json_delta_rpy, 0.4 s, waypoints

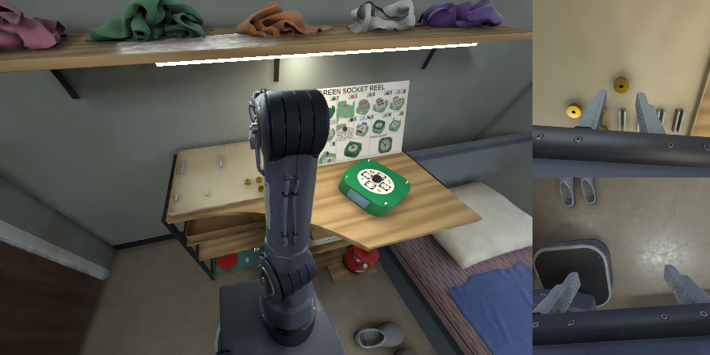R 328 -348 842, 0 0 -100, 0 -100 0, 110. L 89 593 847, 0 -1 -100, 100 -6 0, 38. Base. Head 78 47. Camera -14 79 1309, 14 67 -73, 98 -20 0

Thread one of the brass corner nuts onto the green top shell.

{"right": {"position": {"x": 0.2, "y": -0.2, "z": -0.2}}, "left": {"position": {"x": 1.1, "y": 0.6, "z": -47.9}, "rotation": {"roll": 0.6, "pitch": 0.0, "yaw": 0.5}}, "base": {"forward": 0.1, "left": 0.0, "turn_left": 0.0}, "head": {"pan": -0.1, "tilt": 0.0}}
